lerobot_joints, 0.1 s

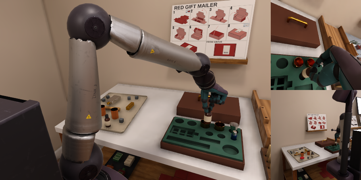R joints 31 14 -8 100 13 31 -16, 481 -294 156, 0 1 -100, 85 -52 -1, 5, tips 15 32 124, 16 59 125, 7 45 63, -10 43 56, -22 42 51. Torso joints 568. Base. Camera -203 -313 521, 82 42 -39, 42 -90 -7
{"j1.pos": 31.3, "j2.pos": 13.7, "j3.pos": -8.1, "j4.pos": 99.9, "j5.pos": 12.8, "j6.pos": 30.9, "j7.pos": -16.0, "grip.pos": 6, "thumb_x.pos": 14.9, "thumb_y.pos": 31.8, "thumb_z.pos": 124.3, "index_x.pos": 16.0, "index_y.pos": 59.2, "index_z.pos": 125.5, "middle_x.pos": 6.7, "middle_y.pos": 45.2, "middle_z.pos": 62.7, "ring_x.pos": -10.0, "ring_y.pos": 43.0, "ring_z.pos": 55.9, "little_x.pos": -22.0, "little_y.pos": 41.8, "little_z.pos": 50.5, "t1.pos": 568.5, "forward.pos": 0.0, "left.pos": 0.0, "turn_left.pos": 0.0}

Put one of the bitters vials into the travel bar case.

{"j1.pos": 39.3, "j2.pos": 19.4, "j3.pos": -6.1, "j4.pos": 95.5, "j5.pos": 19.9, "j6.pos": 30.6, "j7.pos": -27.0, "grip.pos": 0, "thumb_x.pos": 15.9, "thumb_y.pos": 43.0, "thumb_z.pos": 121.0, "index_x.pos": 17.7, "index_y.pos": 48.0, "index_z.pos": 121.5, "middle_x.pos": 6.7, "middle_y.pos": 45.2, "middle_z.pos": 62.6, "ring_x.pos": -10.2, "ring_y.pos": 43.3, "ring_z.pos": 55.8, "little_x.pos": -21.6, "little_y.pos": 41.8, "little_z.pos": 50.5, "t1.pos": 568.5, "forward.pos": -0.1, "left.pos": -0.1, "turn_left.pos": 0.0}
